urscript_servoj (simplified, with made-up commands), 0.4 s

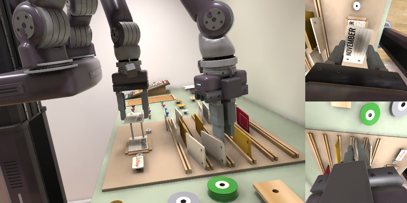R joints 26 36 28 85 0 30 50, 442 -372 97, 1 0 -100, -97 -25 -1, 14. L joints -60 51 -6 110 7 24 137, 256 -175 103, -3 -4 -100, -99 13 3, 55. Torso joints 747. Base. Camera 275 -832 292, 5 97 -23, 99 -9 -12
right: servoj([0.4454, 0.6309, 0.4910, 1.4835, -0.0018, 0.5267, 0.8787])
right: rq_move(216)
left: servoj([-1.0516, 0.8981, -0.1128, 1.9189, 0.1166, 0.4220, 2.3846])
left: rq_move(105)
set_torso([0.747])
set_base([0.000, 0.000, 0.0000])

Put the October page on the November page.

right: servoj([0.4430, 0.6284, 0.4930, 1.4863, -0.0013, 0.5235, 0.8817])
left: servoj([-1.0875, 0.9476, -0.1083, 1.8707, 0.0029, 0.4295, 2.6261])
left: rq_move(116)
set_base([0.000, 0.000, 0.0001])
